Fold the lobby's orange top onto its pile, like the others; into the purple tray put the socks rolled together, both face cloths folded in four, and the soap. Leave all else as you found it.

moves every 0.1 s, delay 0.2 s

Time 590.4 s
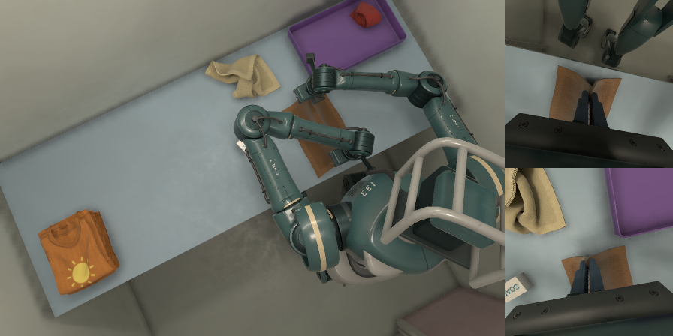C583 R545796349492599513589501545005e623751337 L572794296498600500410498456005e499728305

R491476496499500502500 L491477495498500502500
R496479498498500504500 L496480498498500504500
R502484501498500505500 L502485501497500505500
R510498505497500505500 L509498505498500505500
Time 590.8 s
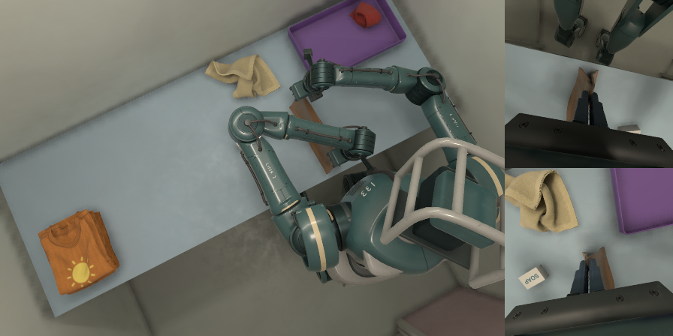C583 R541785347489599511589505545005e620746337 L568784293495600498411495455005e497721303

R515512508497500505500 L514512508498500505500
R517519509498500505500 L517519509498500505500
R517519509498500505500 L518519509498500505500
R517518509497500505500 L517518508498500505500e528506510
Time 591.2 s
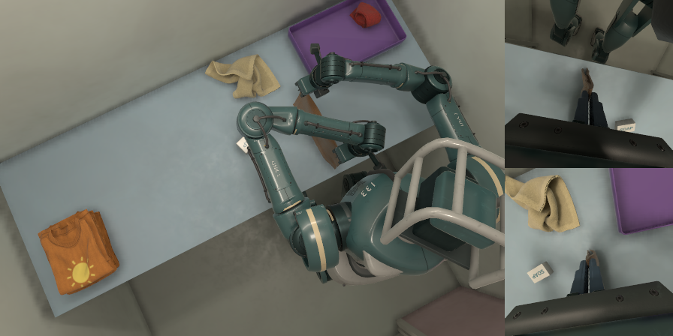C583 R546786350481598508589513544005e629750339 L572784296488599494411486456005e506722308

R517517509497500505500 L517517508497500505500
R517517509497500505500 L517517509497500505500
R517517509497500505500 L517517509498500505500
R517518509498500505500 L516517509498500505500
